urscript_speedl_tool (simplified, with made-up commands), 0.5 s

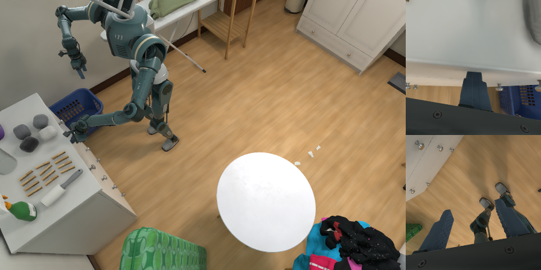R -731 1141 1044, -1 99 -13, -12 12 99, 65. L -735 1240 609, -63 75 -20, -51 -20 84, 0. Base. Camera 2134, 2 88 47, 100 -2 0

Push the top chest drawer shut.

right: speedl(in_tool([0.000, 0.000, 0.000, 0.00, 0.00, 0.00]), a=5)
right: rq_move(105)
left: speedl(in_tool([-0.079, 0.027, -0.091, 0.04, -0.15, -0.04]), a=5)
left: rq_move(209)
set_base([0.000, 0.000, 0.000])
